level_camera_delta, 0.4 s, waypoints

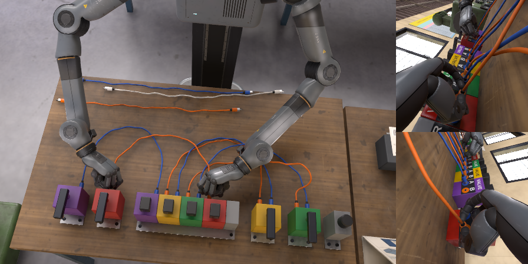R -269 1193 351, -3 75 -66, 93 -23 -30, 0, tips 11 35 106, 25 55 110, 6 45 63, -14 43 57. L 62 1191 327, -32 68 -66, 87 48 7, 1, tips 17 -34 107, 25 -57 109, 6 -45 64, -13 -42 57. Base. Camera 1234, 2 90 43, 100 -2 0

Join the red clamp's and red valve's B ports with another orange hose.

R502498496500499500501t512530479i498471473m500500500r500500500 L500501491500500500499t507470480i498529474m500500499r500500500
